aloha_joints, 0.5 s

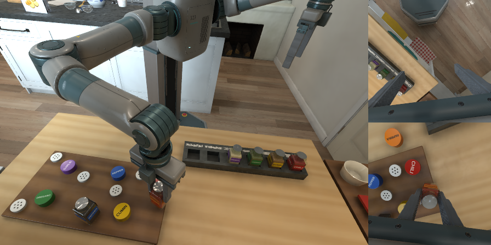R joints 87 81 -89 90 -91 88 -89, 508 -640 89, 0 0 -100, 99 13 0, 44. L joints 112 12 -89 86 -69 97 -105, 586 -17 318, 0 0 -100, 0 100 0, 128. Torso joints 613. Base. Camera 703 -799 593, -45 58 -68, 75 65 5
[1.955, 0.215, -1.561, 1.495, -1.202, 1.687, -1.838, 1.00, 1.515, 1.419, -1.553, 1.577, -1.583, 1.530, -1.545, 0.34, 0.613, 0.000, 0.000, 0.000]

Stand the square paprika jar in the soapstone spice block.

[1.955, 0.214, -1.562, 1.495, -1.203, 1.686, -1.838, 1.00, 1.569, 1.279, -1.578, 1.875, -1.576, 1.564, -1.375, 0.26, 0.613, 0.000, 0.000, 0.000]
